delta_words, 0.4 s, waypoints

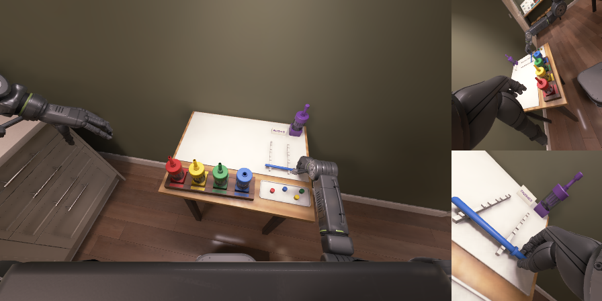R 331 689 372, 0 100 0, 19 0 98, 7, tips 13 29 106, 19 48 106, 3 49 106, -8 33 56, -18 33 50. L -390 390 312, -1 100 0, -97 0 -26, 81, tips 13 10 103, 18 -89 104, 3 -90 105, -11 -90 102, -24 -88 86. Base. Head 0 55. Camera 1557, 0 82 57, 100 0 0

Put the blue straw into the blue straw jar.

R up 38 ccw 6 tipright 4 close 7t501514495i499491497m500495498r500500500l500500500 L right 0 tipaway 0 B500500500
